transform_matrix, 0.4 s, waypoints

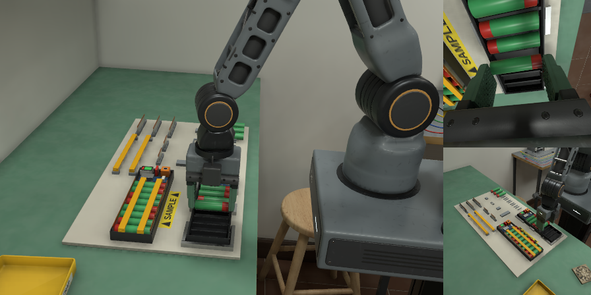R 375 84 59, 0 0 -100, -100 -4 0, 64. Base. Camera 291 849 559, 8 -89 -45, -99 -11 5
matrix: 0.040 -0.999 -0.002 0.375 -0.999 -0.040 0.005 0.084 -0.005 0.002 -1.000 0.059; gripper: 0.064
base: 0.000 0.000 0.000

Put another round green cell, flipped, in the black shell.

matrix: 0.033 -0.999 -0.002 0.375 -0.999 -0.033 0.005 0.085 -0.005 0.001 -1.000 0.053; gripper: 0.054
